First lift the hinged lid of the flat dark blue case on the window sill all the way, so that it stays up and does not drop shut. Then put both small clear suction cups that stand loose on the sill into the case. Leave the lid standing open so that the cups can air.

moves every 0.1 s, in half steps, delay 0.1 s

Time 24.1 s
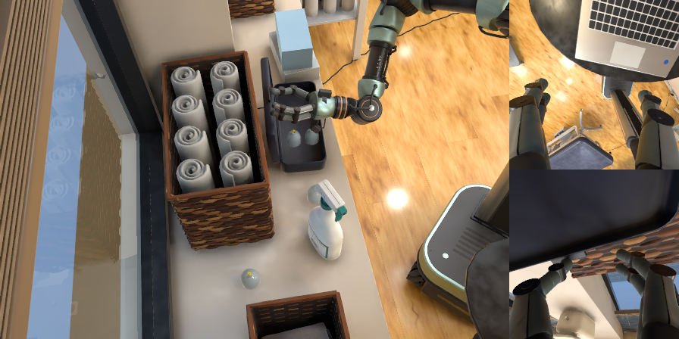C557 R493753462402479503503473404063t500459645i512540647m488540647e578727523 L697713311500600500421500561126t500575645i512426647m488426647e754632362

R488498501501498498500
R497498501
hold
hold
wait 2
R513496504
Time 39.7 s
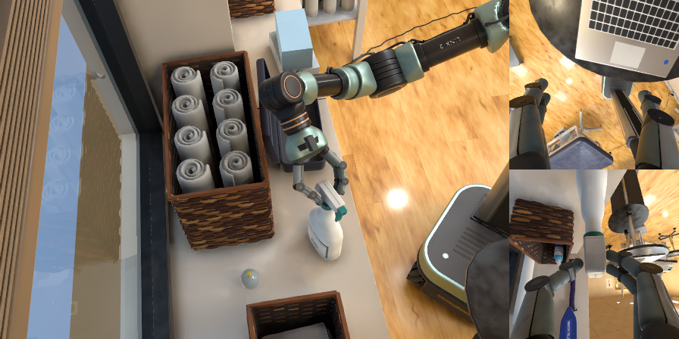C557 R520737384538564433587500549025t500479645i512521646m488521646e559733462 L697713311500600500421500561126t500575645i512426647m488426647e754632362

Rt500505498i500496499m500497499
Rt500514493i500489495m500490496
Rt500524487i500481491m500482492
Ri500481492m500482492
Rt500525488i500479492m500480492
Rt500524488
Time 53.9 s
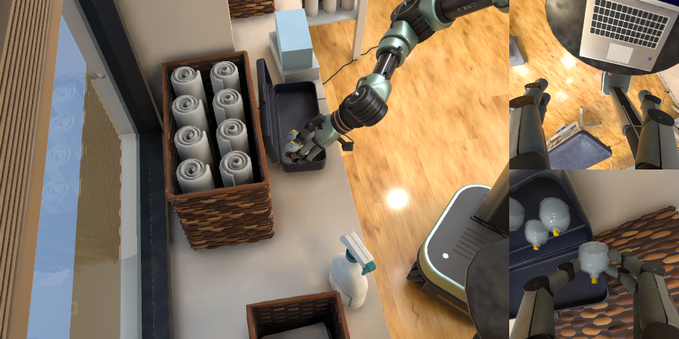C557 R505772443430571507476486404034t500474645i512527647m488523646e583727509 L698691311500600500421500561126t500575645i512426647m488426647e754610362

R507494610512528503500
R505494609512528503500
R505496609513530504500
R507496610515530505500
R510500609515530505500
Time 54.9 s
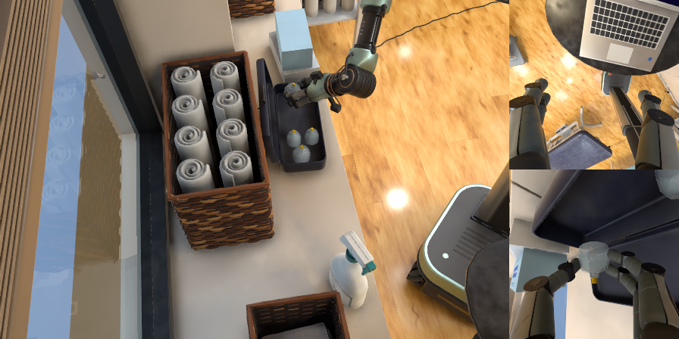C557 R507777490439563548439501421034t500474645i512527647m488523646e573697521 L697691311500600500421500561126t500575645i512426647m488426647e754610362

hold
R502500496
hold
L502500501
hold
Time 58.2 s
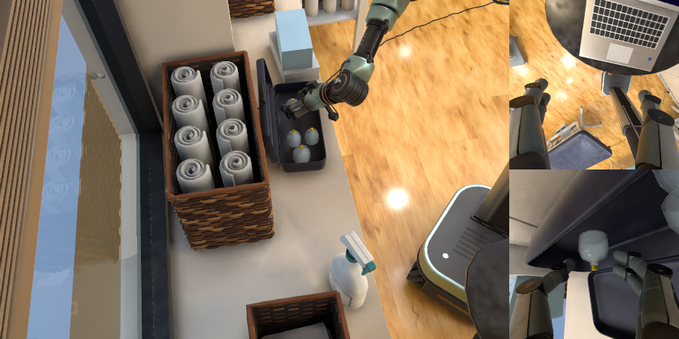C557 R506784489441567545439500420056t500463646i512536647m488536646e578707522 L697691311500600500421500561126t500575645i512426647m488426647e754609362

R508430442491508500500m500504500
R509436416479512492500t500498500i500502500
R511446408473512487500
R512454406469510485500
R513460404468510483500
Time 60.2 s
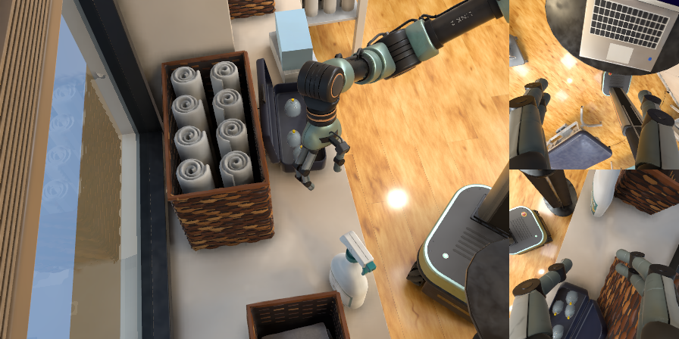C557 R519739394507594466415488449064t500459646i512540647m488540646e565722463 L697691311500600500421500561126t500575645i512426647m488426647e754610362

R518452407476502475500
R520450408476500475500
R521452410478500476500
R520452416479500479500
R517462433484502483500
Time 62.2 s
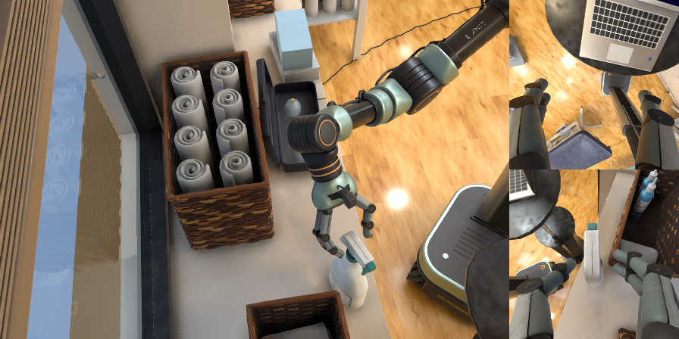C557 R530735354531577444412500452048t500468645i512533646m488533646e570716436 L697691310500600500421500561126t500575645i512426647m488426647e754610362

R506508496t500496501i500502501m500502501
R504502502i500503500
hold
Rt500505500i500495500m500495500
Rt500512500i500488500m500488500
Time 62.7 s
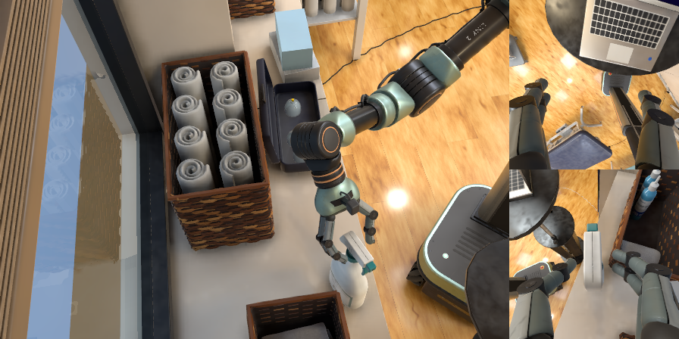C557 R530737353531577444412500452051t500466646i512533647m488534647e570716436 L697691311500600500421500561126t500575645i512426647m488426647e754610362

Rt500512500i500488500m500487500
Rt500512500i500488500m500487500
Rt500512500i500488500m500487500
Rt500504499i500497499m500496499
Rt500510495i500493497m500493496
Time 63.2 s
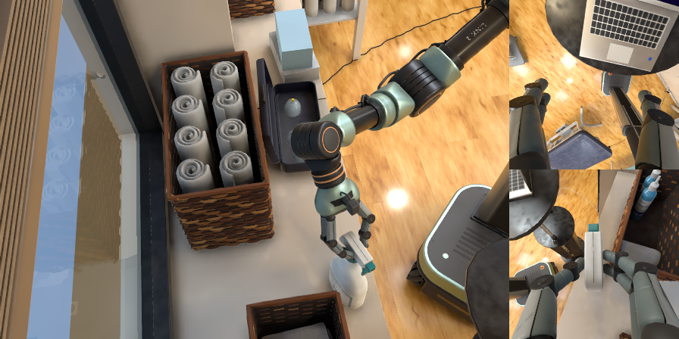C557 R531737353531577444412500452021t500480646i512518647m488518648e570716436 L698691311500600500421500561126t500575645i512426647m488426647e754610362

Rt500520490i500486494m500486493
Rt500525487i500481492m500481492
hold
Rt500525488i500480492m500480492
hold
hold
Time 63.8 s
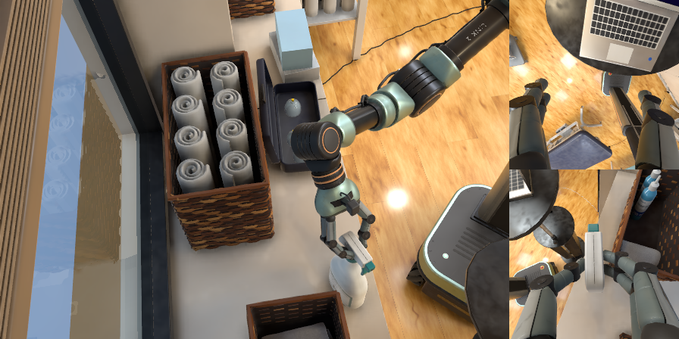C557 R530737353530577444412500452018t500483644i512518646m488517646e570716436 L697691310500600500421500561126t500575645i512426647m488426647e754610362

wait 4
R501488503
R500480504
R496470513498500499500
R491466527
R483466549
R475476566498502499500
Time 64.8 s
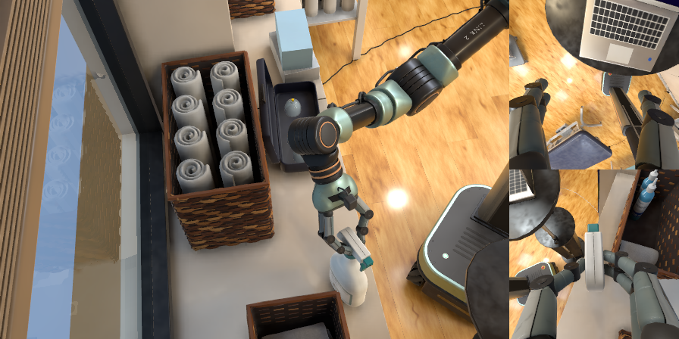C557 R529733356531577443412500452018t500483644i512518646m488518646e568715439 L697691310500600500421500561126t500575645i512426647m488426647e755610362

R472488577
R472496582
R476494582
R480492579
R487496565
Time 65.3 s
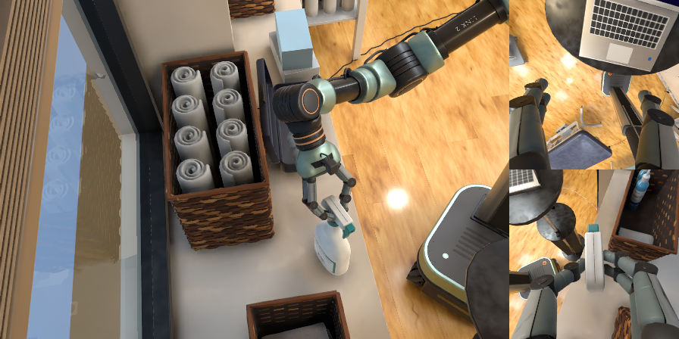C557 R521732375530576443412500453018t500483644i512518646m488518646e563716455 L697691311500600500421500561126t500575645i512426647m488426647e755610362

R492506549
R500512529
R502514514
R505512504
R504512500t500518492i500484494m500484494
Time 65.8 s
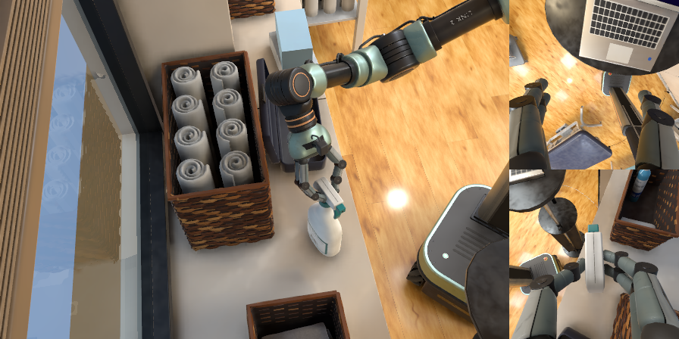C557 R519735384531576443412500453018t500483644i512518646m488518646e563718461 L697691311500600500421500561126t500575645i512426647m488426647e754610362

Rt500506498i500495499m500495499
R504496502502500501500t500499500i500501500m500501500
Rt500498500i500502500m500502500
Rt500498500i500503500m500503500
Rt500497500i500504500m500504500
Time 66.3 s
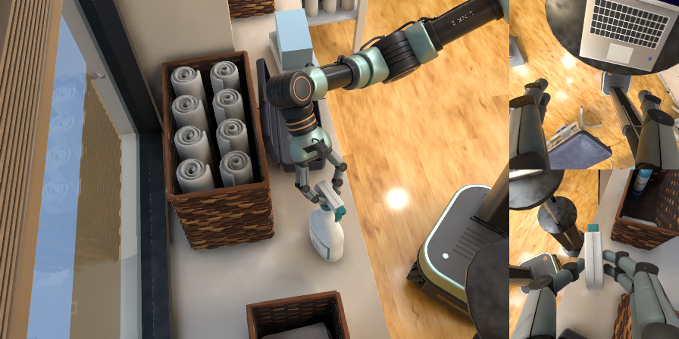C557 R520736383530576443412500453023t500480645i512520646m488520647e563718460 L698691311500600500421500561126t500575645i512426647m488426647e754610362

Rt500487500i500512500m500512500
Rt500477500i500518500m500519500
Rt500478499
Rt500490500i500510500
Rt500499500
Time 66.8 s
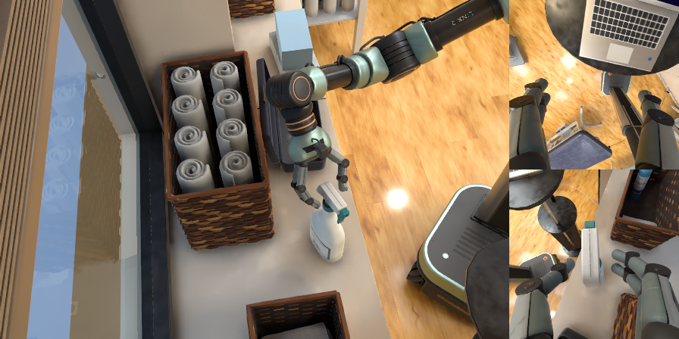C557 R519736384531577443412500453063t500457645i512537647m488537647e563718460 L697691311500600500421500561126t500575645i512426647m488426647e754610362

hold
hold
hold
Rt500501500
hold
R504500502
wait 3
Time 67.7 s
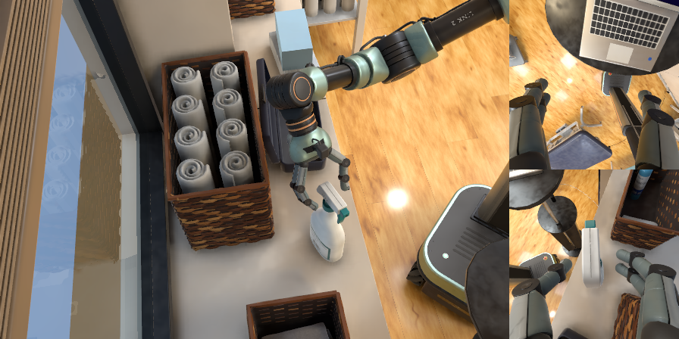C557 R520737384531577443412500453064t500459645i512540647m488540647e563718461 L697691311500600500421500561126t500575645i512426647m488426647e754610362

R500490504
R497480512
R490464522
R487450532
R485440541
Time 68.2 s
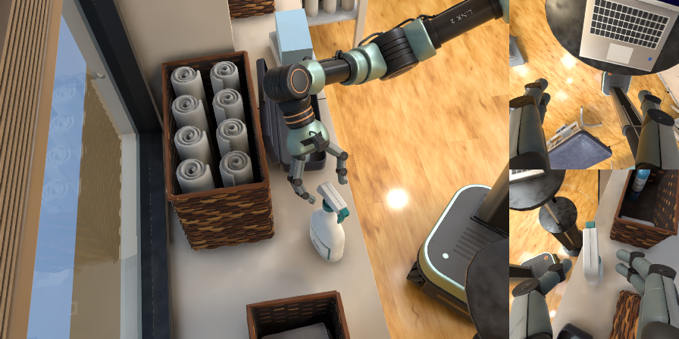C557 R518731387531577443412500453064t500459645i512540647m488540647e561715462 L697691311500600500421500561126t500575645i512426647m488426647e754610362

R485430550
R494428559498500499500
R504430566
R514442564
R520454556
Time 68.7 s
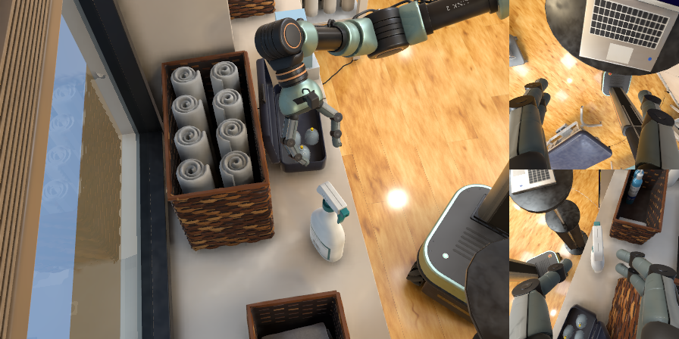C557 R516714401530576443412500453064t500459645i512540647m488540647e557707474 L697691311500600500421500561126t500575645i512426647m488426647e754610362

R520470541
R515482525
R508492511
hold
hold
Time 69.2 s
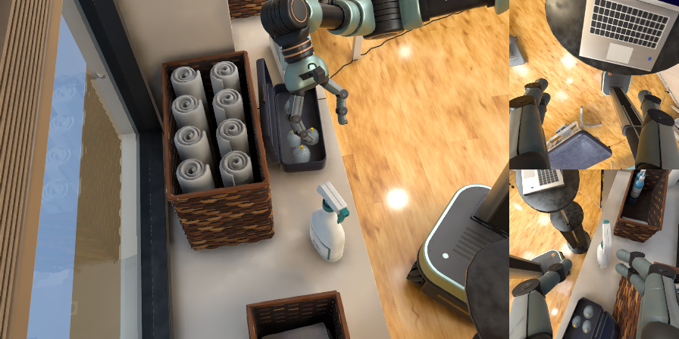C557 R519710407531576443412500453064t500459645i512540647m488540647e557705481 L697691311500600500421500561126t500575645i512426647m488426647e754610362

hold
R504498502502500501500
hold
hold
hold
hold
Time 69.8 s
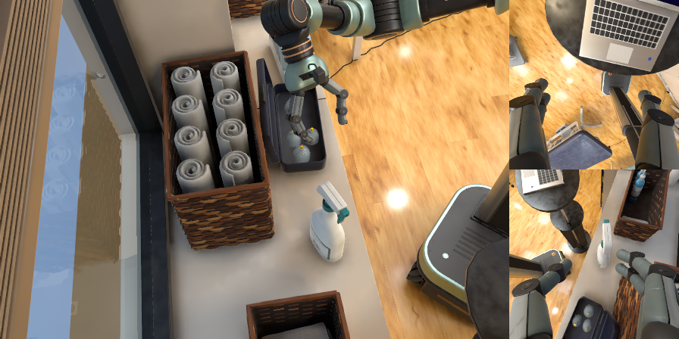C557 R519710407530577443412500453064t500459645i512540647m488540647e557705481 L697691311500600500421500561126t500575645i512426647m488426647e754610362

hold
hold
hold
hold
hold
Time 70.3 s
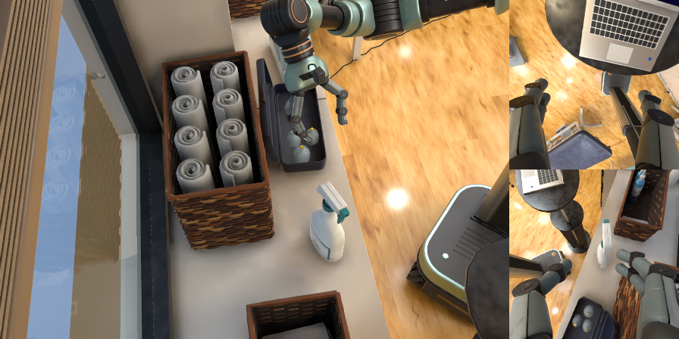C557 R519710407530577443412500453064t500459645i512540647m488540647e557705481 L697691311500600500421500561126t500575645i512426647m488426647e754610362

hold
hold
hold
hold
hold
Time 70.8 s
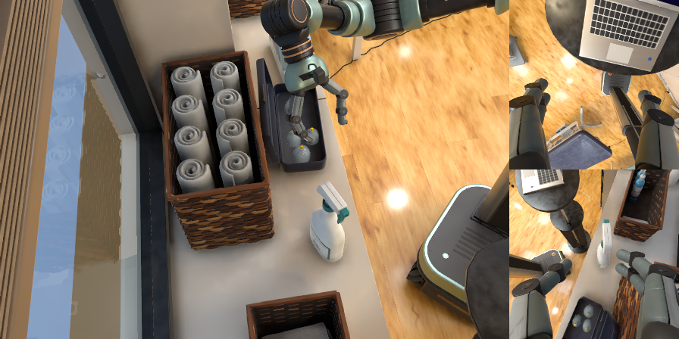C557 R519710407530577443412500453064t500459645i512540647m488540647e557705481 L697691311500600500421500561126t500575645i512426647m488426647e754610362

done
